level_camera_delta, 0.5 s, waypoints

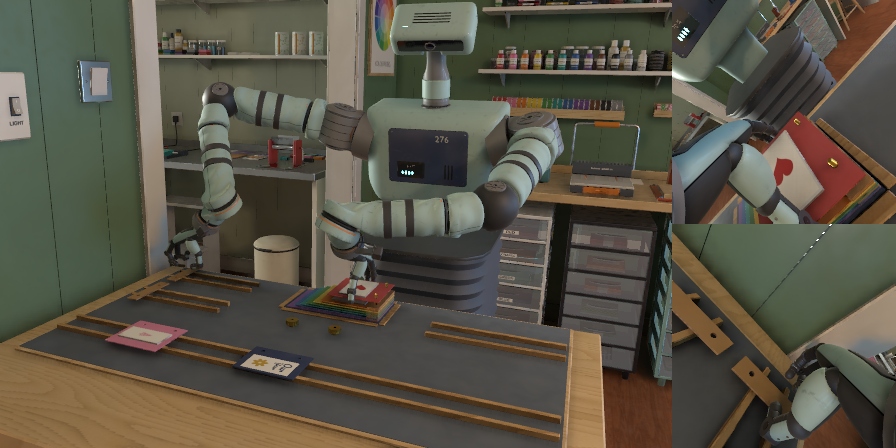R -354 456 1354, -3 100 2, -92 -3 38, 21, tips 13 16 90, 14 63 91, 5 36 62. L 60 437 1166, 0 100 4, -38 4 -92, 81, tips 13 21 97, 18 -100 98, 3 -99 100. Base. Camera 1267, 0 24 97, 100 -2 0

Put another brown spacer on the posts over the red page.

R500501500500500500501t500500500i500500500m499500500 L500503499t499499500i500501500m500503501
